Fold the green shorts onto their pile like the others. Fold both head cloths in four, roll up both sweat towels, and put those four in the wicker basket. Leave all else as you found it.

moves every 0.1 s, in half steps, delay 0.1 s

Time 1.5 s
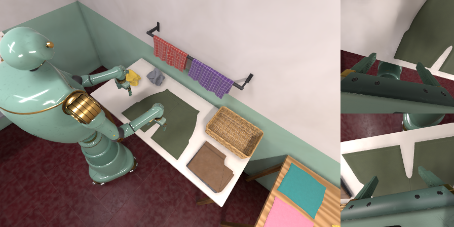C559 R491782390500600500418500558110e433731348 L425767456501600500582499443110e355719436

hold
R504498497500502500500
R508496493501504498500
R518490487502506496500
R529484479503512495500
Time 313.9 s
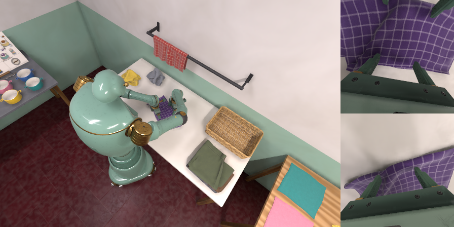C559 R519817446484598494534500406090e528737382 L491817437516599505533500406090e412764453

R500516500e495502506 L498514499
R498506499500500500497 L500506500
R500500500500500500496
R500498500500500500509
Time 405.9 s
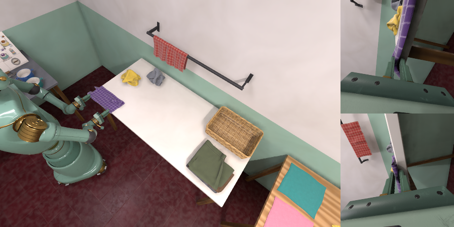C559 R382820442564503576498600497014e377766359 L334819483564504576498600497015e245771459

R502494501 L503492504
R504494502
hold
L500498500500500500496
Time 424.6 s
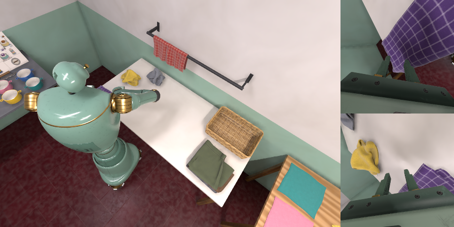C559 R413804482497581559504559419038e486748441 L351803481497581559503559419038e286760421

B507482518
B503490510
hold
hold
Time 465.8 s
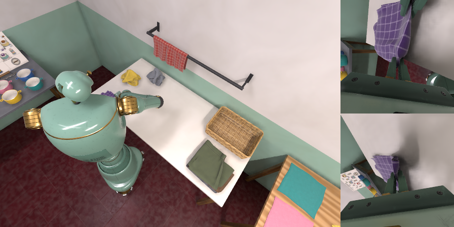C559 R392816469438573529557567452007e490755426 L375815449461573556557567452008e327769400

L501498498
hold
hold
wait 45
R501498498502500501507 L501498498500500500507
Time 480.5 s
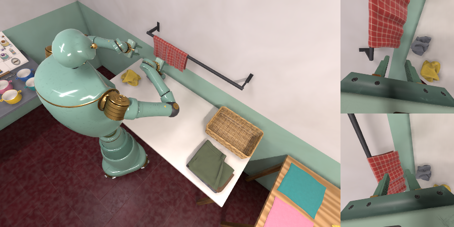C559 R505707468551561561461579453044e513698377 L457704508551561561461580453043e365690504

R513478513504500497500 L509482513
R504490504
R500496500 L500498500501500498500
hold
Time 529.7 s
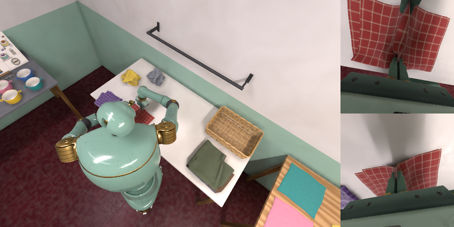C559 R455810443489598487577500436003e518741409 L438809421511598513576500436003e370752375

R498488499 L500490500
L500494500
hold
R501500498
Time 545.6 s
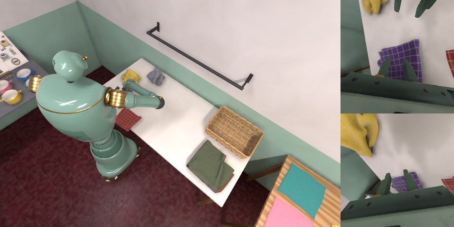C559 R414802484462585536540550423034e492748420 L390801471492585552540550423034e324768458

R496484504501508498500 L481482520499512502500
R495478506501512498503 L472474528499518502503
R494472508502514496500 L467466539500526504500
R496468512501518494500 L463460546499530506500
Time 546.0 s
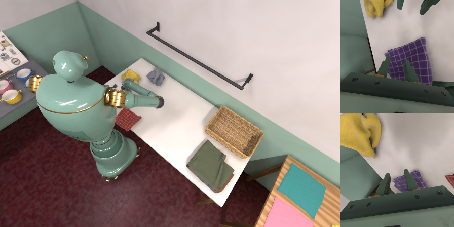C559 R413797485466585540534550421037e491748422 L384795477498585552527551418037e316763466

R499466511501520494500 L464462549497530505500
R500466509502520496500 L468464551497532505500
R502468510502520496500 L476468548499534506500
R504470509501520494503 L482474545500534504504
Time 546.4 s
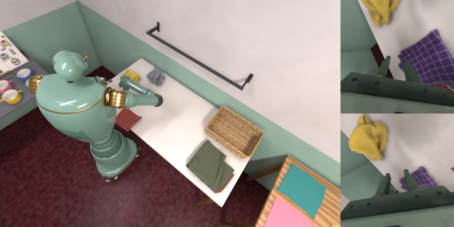C559 R414790488476586545523550417037e488749426 L377787488507586551504551414037e303752474

R507470508501520494500 L487480543500532504500
R510472507503520495500 L491482540503532504500
R514474507504520496500 L497484541504534502500
R519474507504520496500 L501484543506534501500
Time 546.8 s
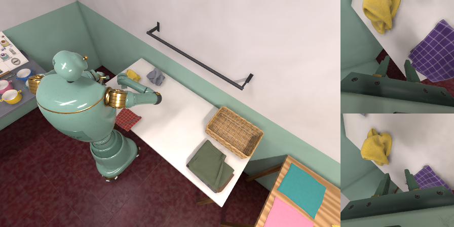C559 R416784490487586550512551415040e486748429 L375783498517585549481552417041e294745477

R525474508504520496500 L504486545506532501500
R532476507506520496504 L506488546506532501503
R538478506506520496500 L511490544506534501500
R540478505506518496500 L515492541506532501500
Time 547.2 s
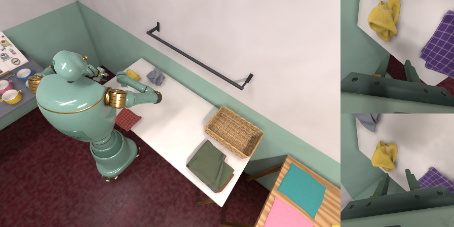C559 R423778492497584555501555416044e488746430 L377781508529583547460555427044e289740479

R538482506504516497500 L517494533504526500500
R531488505504512497500 L514496525503522499500
R521492502504508497500 L510498516503514499500
R513494500501506498500 L506498510503508499500
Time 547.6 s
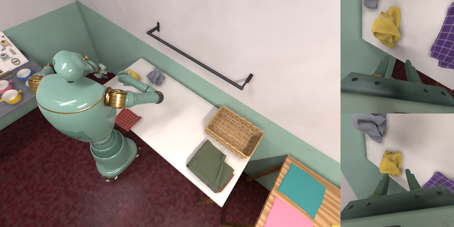C559 R430776493504582557494557418044e490744428 L380780514536582544448557436044e288738480

hold
hold
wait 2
L502500501498498499500
L503502499496494498500
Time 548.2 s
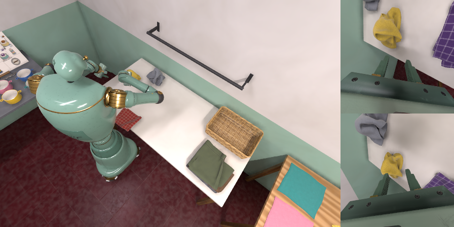C559 R430775493505582557493557418044e490744428 L381780515537582544448558437044e288738480

L504502500496490496500
L506502501493484492500
L510504503489478490500
L513508502488474489500
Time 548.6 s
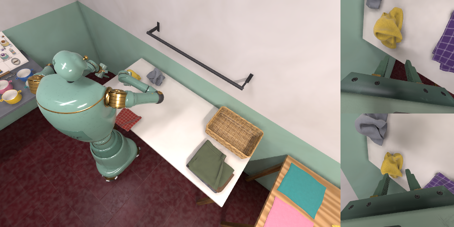C559 R430775493505582557493557418044e490744428 L382780515537582544455557431044e289739480

L513508502486470488500
L512510504486470488500
L513512505486470488500
L514512503487470487500
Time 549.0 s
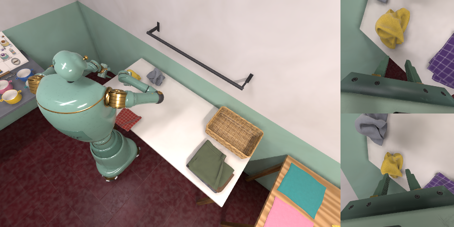C559 R430775493505582557493557418044e490744428 L385783516534584542479551416044e295743479

L514512503488472487500
L514512503486472488500
L513514505486470488500
L515514505487470487500
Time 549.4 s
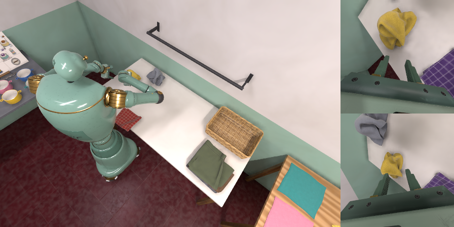C559 R430775493505582557493557418044e490744428 L388786517533585541501543410044e298745479

L515516505487470487500
L516516504486470488500
L516514504488470489500
L518516505488470487500
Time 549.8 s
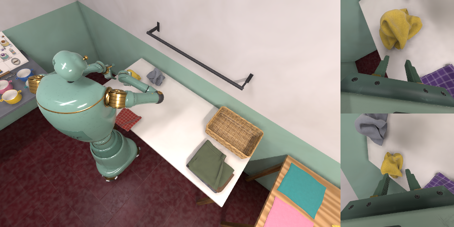C559 R430775493505582557493557418044e490744428 L392790518532587538529530409044e305749477

L517520506488470487500
L517520506488470487500
L517522506488470487500
L517524506488470489500
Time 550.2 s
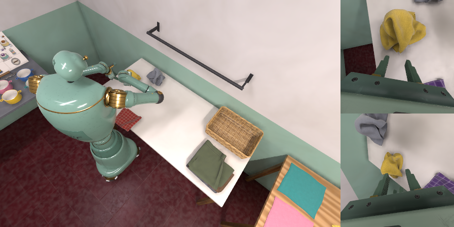C559 R430775493505582557493557418044e490744428 L395794520532587537552517416044e310753475

L519524507489470490500
L517524506490472488500e523508494
L513522505491476491500
L511516505493480492500
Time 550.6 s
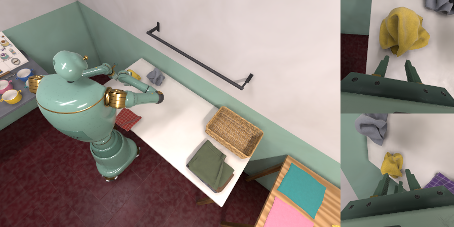C559 R430775493505582557493557418044e490744428 L399799521531588536568506427044e314755474

L508510502495486493500
L506506501497492496500
hold
L500500500
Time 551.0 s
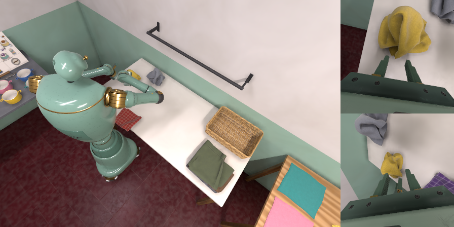C559 R430775493505582557493557418044e490744428 L401803522530588536577500436044e318756473

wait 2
L502504501
L503510504
L506520505
L510526507
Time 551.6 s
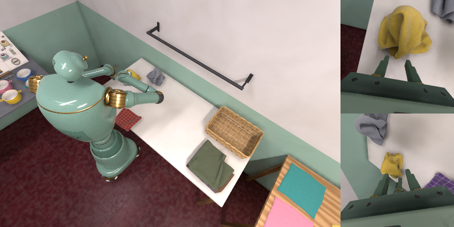C559 R430775493505582557493557418044e490744428 L401804523530588536576500436044e319756472

L511528510
L511530510
L512530508
L509528509
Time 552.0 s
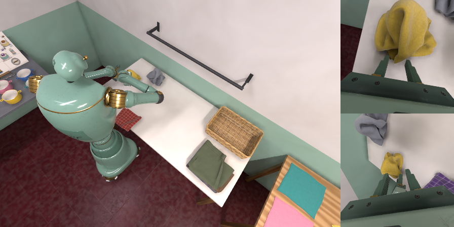C559 R430775493505582557493557418044e490744428 L404810525530588536576500436044e323756472

L506520505
L503512504
L502506501
hold
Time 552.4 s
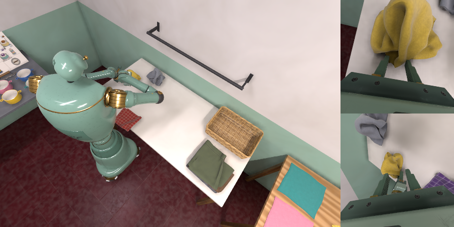C559 R430775493505582557493557418044e490744428 L405815526530588536576500436044e326756471

hold
L500498500500500500490
L500498500500500500490
L500498500500500500490
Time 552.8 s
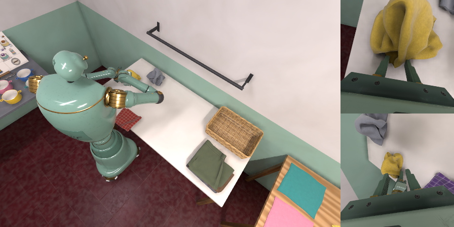C559 R430775493505582557493557418044e490744428 L406815526530588536576500435034e326756471

hold
L500500500500500500497
hold
hold
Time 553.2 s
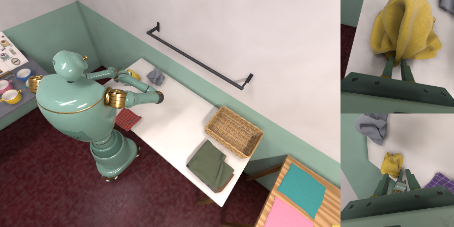C559 R430775493505582557493557418044e490744428 L406816526530588536576500435021e326756471

L498498499500500500490
L498498499500500500490
L500500500500500500494
L500500500500500500494
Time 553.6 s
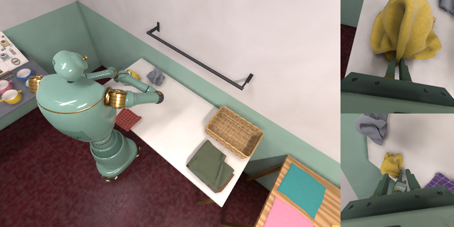C559 R430775493505582557493557418044e490744428 L406815527530588536576500435005e326756471

hold
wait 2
L500500500500500500490
hold
L501498498
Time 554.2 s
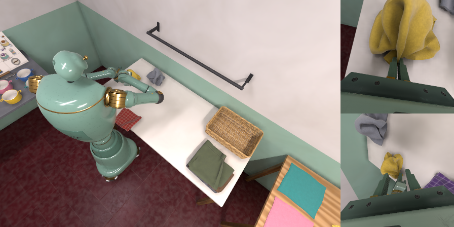C559 R430775493505582557493557418044e490744428 L406816527530588536576500435005e326756471

hold
hold
L498500499
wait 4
L500492500
L502484501
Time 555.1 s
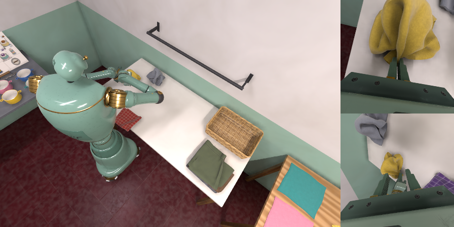C559 R430775493505582557493557418044e490744428 L406816526530588536576500435005e326756471

L505470503503500499500
L510456503
R501498498 L510444503501500498500
L512432504501500498500
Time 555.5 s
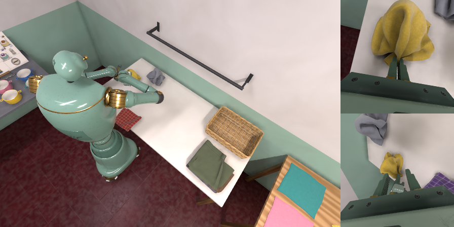C559 R430775493505582557493557418044e490744428 L407808527531588537576500435005e326754473

L512426504503500499500e499476520
L512424504503500499500
L513426502504500497500
L513424502505500494500
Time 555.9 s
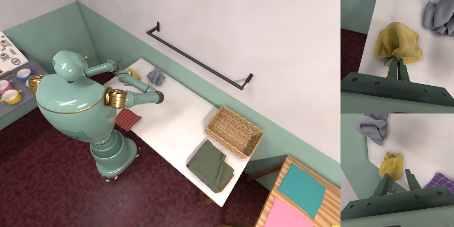C559 R431775493505582557493557418044e490744428 L409791528532586539576500435005e326750477

L512422504508500493500
L513422502509500491500
L511424501511500492500
L511422501511500492500
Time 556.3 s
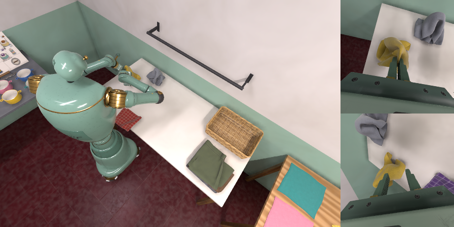C559 R431775493505582557493557418044e490744428 L412774528537582544576500435005e325746479

L511422501509500491500
L511422501511500492500
L510422498511500492500
L510420498512500490500e502474514
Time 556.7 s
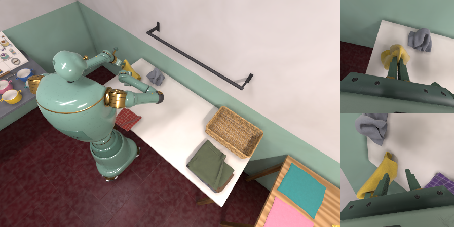C559 R431775493505582557493557418044e490744428 L414757528542576550576500435005e326741482

L508422497512500490500e500474513
L506422496513500488500
L505422494515500488500
L504424496515500488500
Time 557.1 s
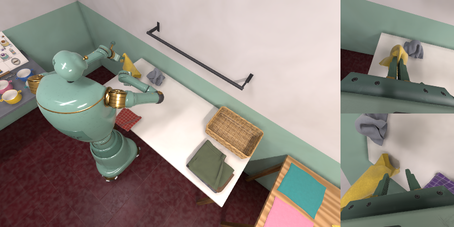C559 R431775493505582557493557418044e490744428 L416740528548567557576500436005e326737484

L504436496512500490500
L503448495508500493500
L502466496507500495500
L502478496
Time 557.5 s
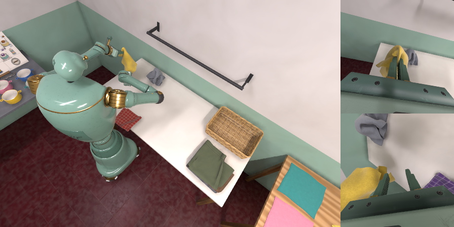C559 R431775493505582557493557418044e490744428 L417727527552559562576500436005e327734486

hold
L500496500501500498500
hold
hold
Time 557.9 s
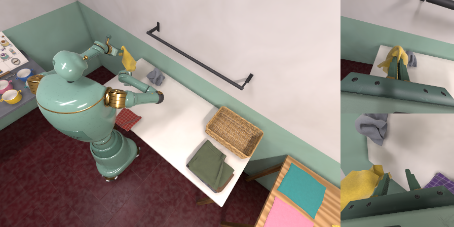C559 R431775492505582557493557418044e490744428 L417725527553557563576500436005e327733486

hold
hold
hold
hold
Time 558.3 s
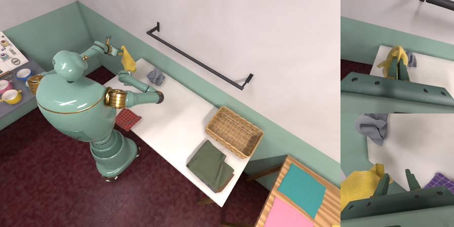C559 R431775492505582557493557418044e490744428 L417725527553557563576500435005e327733486

R500494500 L499492497
R500484500e499486497 L499482497e502486496
R498472499e498472495 L499472497e503476490
R499464497e497462492 L499464497e504468488
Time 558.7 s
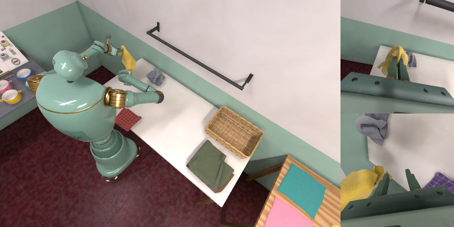C559 R431773493505582557493557418044e490741428 L417722527553557563576500436005e327730485

R499458497e499458493 L499458497e504462488
R500450500e500452496 L501450498502500501500e505456491
R500446500502500501500e501450498 L500446500e506454492
R501452498e499454497 L498452499e504458493
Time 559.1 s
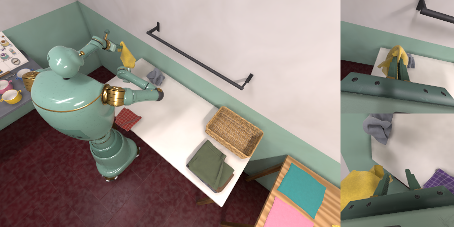C559 R431762493505582557493557418044e490730427 L417712526553557563576500435005e329721483

R499462497e497460496 L499460497e500464491
R498462499e497460496 L499462497e500464491
R500458500e496458498 L500460500e502462492
R500460500e497460496 L500460500e502462492
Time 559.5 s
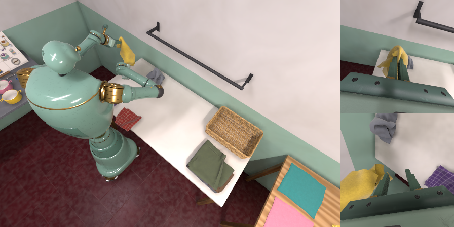C559 R430754492505582557493558419044e490723426 L417704526553557563576500435005e329714481

R500464500e497460496 L499462497e499462493
R501460498e497458496 L499460497e501462494
R499460497e497460496 L500460500e501462494
R498462499e497460496 L500462500e501462494
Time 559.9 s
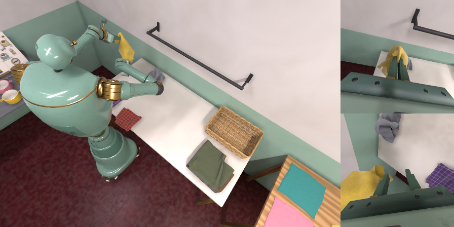C559 R431744493505582557493558419044e489712425 L417694526553557563576500435005e329704479

R500460500e498458499 L498460499e501462494
R501458498e498458499 L498458499e503462495
R501462498e499460497 L500462500e503464495
R500464500e498462499 L500462500e503464495
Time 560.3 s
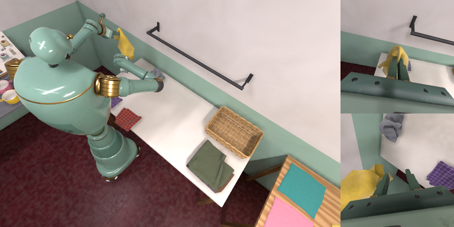C559 R430737492505582557493558419044e489705425 L417687526553557563576500435005e330697479

R500466500e496464498 L500464500e501466494
R498462499e496462498 L498464499e501466494
R498460499e498460499 L499462497e503464495
R499460497e498460499 L499460497e504464496
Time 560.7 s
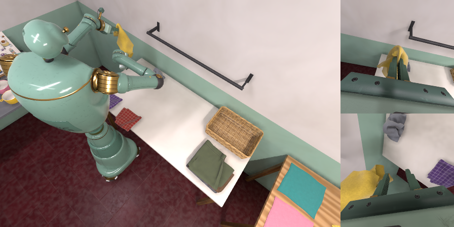C559 R430728493505582557493558419044e489694424 L417678527553557563576500436005e330687477

R501462498e498460499 L500460500e505466494
R500464500e498462499 L500462500e505466494
R500470500498500499500e497464496 L500470500e502470492
R501478498e497472496 L498480499e502480492
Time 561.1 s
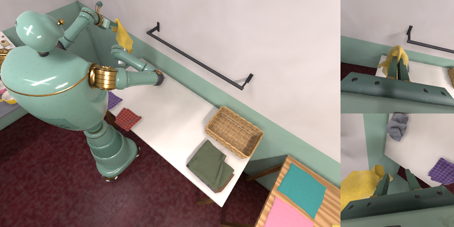C559 R430720493505582557493558419044e488686424 L417669527553557563576500435005e331680476

Re499486497 L498488499e503492495
R498496499
L500498500
hold
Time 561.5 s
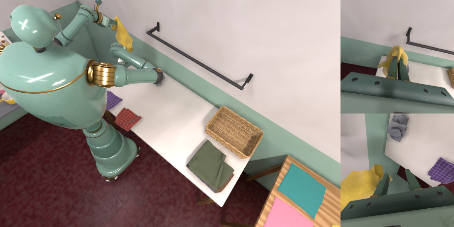C559 R431718492505582557493557418044e488684424 L417668527553557563576500436005e331679475

hold
hold
hold
hold
